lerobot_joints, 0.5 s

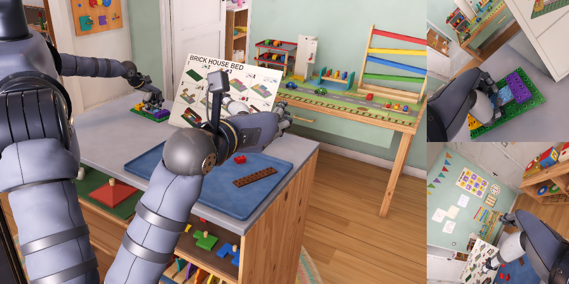R joints 0 38 30 141 73 -60 95, 442 -243 1174, 40 92 3, 90 -39 -19, 96, tips 15 -12 123, 21 106 124, 4 106 125, -13 107 122, -28 104 102. L joints -2 72 -8 74 68 -41 17, 476 642 800, 0 -6 -100, -91 -42 2, 5, tips 17 -33 108, 18 -61 109, 6 -44 74, -10 -40 66, -22 -39 60. Torso joints 681. Base. Camera 123 -782 1421, 36 80 -47, 92 -40 2
{"right_j1.pos": 0.4, "right_j2.pos": 37.8, "right_j3.pos": 30.5, "right_j4.pos": 141.2, "right_j5.pos": 72.9, "right_j6.pos": -60.2, "right_j7.pos": 94.9, "right_grip.pos": 100, "right_thumb_x.pos": 15.0, "right_thumb_y.pos": -12.0, "right_thumb_z.pos": 123.1, "right_index_x.pos": 21.1, "right_index_y.pos": 105.6, "right_index_z.pos": 124.2, "right_middle_x.pos": 4.0, "right_middle_y.pos": 106.3, "right_middle_z.pos": 125.3, "right_ring_x.pos": -12.5, "right_ring_y.pos": 106.7, "right_ring_z.pos": 121.6, "right_little_x.pos": -28.1, "right_little_y.pos": 104.4, "right_little_z.pos": 102.2, "left_j1.pos": -1.7, "left_j2.pos": 71.9, "left_j3.pos": -7.9, "left_j4.pos": 74.2, "left_j5.pos": 67.8, "left_j6.pos": -40.9, "left_j7.pos": 16.9, "left_grip.pos": 5, "left_thumb_x.pos": 17.1, "left_thumb_y.pos": -32.9, "left_thumb_z.pos": 107.8, "left_index_x.pos": 17.8, "left_index_y.pos": -61.5, "left_index_z.pos": 108.7, "left_middle_x.pos": 6.4, "left_middle_y.pos": -43.5, "left_middle_z.pos": 74.2, "left_ring_x.pos": -9.6, "left_ring_y.pos": -40.3, "left_ring_z.pos": 66.4, "left_little_x.pos": -21.6, "left_little_y.pos": -39.2, "left_little_z.pos": 59.7, "t1.pos": 680.8, "forward.pos": 0.0, "left.pos": 0.0, "turn_left.pos": 0.0}

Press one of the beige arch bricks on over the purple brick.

{"right_j1.pos": 0.5, "right_j2.pos": 37.8, "right_j3.pos": 30.3, "right_j4.pos": 141.2, "right_j5.pos": 72.7, "right_j6.pos": -60.2, "right_j7.pos": 95.0, "right_grip.pos": 100, "right_thumb_x.pos": 14.9, "right_thumb_y.pos": -12.0, "right_thumb_z.pos": 123.1, "right_index_x.pos": 21.1, "right_index_y.pos": 105.6, "right_index_z.pos": 124.3, "right_middle_x.pos": 3.9, "right_middle_y.pos": 106.3, "right_middle_z.pos": 125.3, "right_ring_x.pos": -12.6, "right_ring_y.pos": 106.7, "right_ring_z.pos": 121.6, "right_little_x.pos": -28.1, "right_little_y.pos": 104.3, "right_little_z.pos": 102.2, "left_j1.pos": -2.4, "left_j2.pos": 72.8, "left_j3.pos": -7.4, "left_j4.pos": 75.1, "left_j5.pos": 68.2, "left_j6.pos": -41.5, "left_j7.pos": 17.4, "left_grip.pos": 6, "left_thumb_x.pos": 17.4, "left_thumb_y.pos": -32.4, "left_thumb_z.pos": 106.9, "left_index_x.pos": 17.9, "left_index_y.pos": -62.2, "left_index_z.pos": 109.4, "left_middle_x.pos": 6.3, "left_middle_y.pos": -43.3, "left_middle_z.pos": 74.1, "left_ring_x.pos": -10.1, "left_ring_y.pos": -40.3, "left_ring_z.pos": 66.3, "left_little_x.pos": -21.4, "left_little_y.pos": -39.2, "left_little_z.pos": 60.0, "t1.pos": 681.1, "forward.pos": 0.0, "left.pos": 0.0, "turn_left.pos": 0.0}
